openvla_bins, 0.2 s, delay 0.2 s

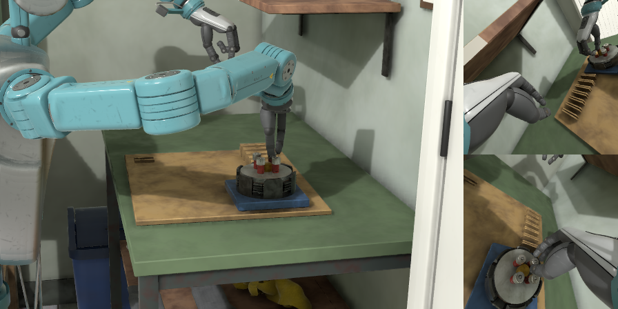R 84 -12 1580, -2 95 30, 25 -29 92, 17, tips 15 31 125, 24 63 126, 6 63 125. L -19 -218 1830, 16 96 24, -95 8 31, 1, tips 16 -35 124, 16 -59 125, 7 -43 74. Base. Camera 561, 1 -96 -29

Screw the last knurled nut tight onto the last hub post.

127 130 129 128 128 128 45 128 128 128 128 128 128 128 128 128 128 128 128 128 128 128 4 128 128 128 128 128 128 128 128 128 128 128 128
